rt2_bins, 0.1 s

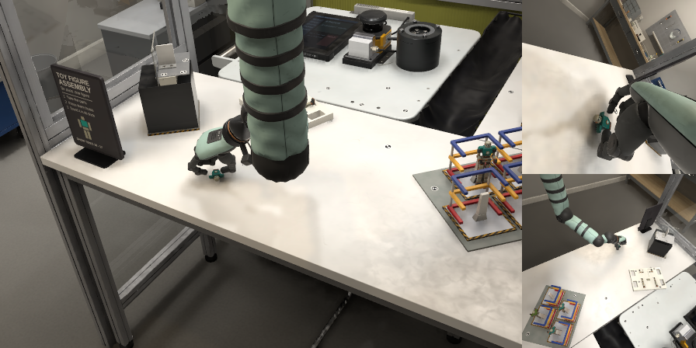R 224 347 11, 26 22 -94, -49 87 7, 17, tips 16 24 108, 23 68 109, 5 44 74, -11 40 66, -27 38 59. Base. Camera -643 -450 847, 64 49 -59, 55 -83 -8

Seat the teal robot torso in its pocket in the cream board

0 128 128 126 128 128 128 224 128 129 128 128 126 128 128 128 128 128 128 128 128 128 128 128 128 128
